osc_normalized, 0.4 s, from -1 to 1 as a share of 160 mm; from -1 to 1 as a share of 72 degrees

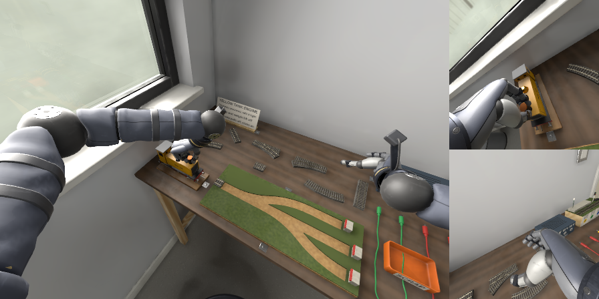R 499 -401 190, 74 20 -64, 26 -97 0, 75, tips 15 2 124, 21 92 125, 4 92 125, -12 93 122, -28 94 107. L 564 123 118, 0 -1 -100, -38 -93 1, 7, tips 15 -33 124, 24 -54 125, 6 -56 125, -10 -43 56, -22 -42 51. Base. Camera 131 0 612, 70 0 -72, 0 -100 0

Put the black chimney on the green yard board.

[0.000, 0.000, 0.000, 0.000, 0.000, 0.000, -0.58, 0.000, 0.000, 0.000, 0.000, 0.000, 0.000, 0.000, 0.000, 0.000, 0.000, 0.000, 0.000, 0.000, 0.000, 0.000, -0.004, -0.002, 0.015, 0.005, 0.001, 0.513, 1.00, 0.000, 0.000, 0.000, 0.000, 0.000, 0.000, 0.000, 0.000, 0.000, 0.000, 0.000, 0.000, 0.000, 0.000, 0.000, 0.000, 0.000, 0.000]
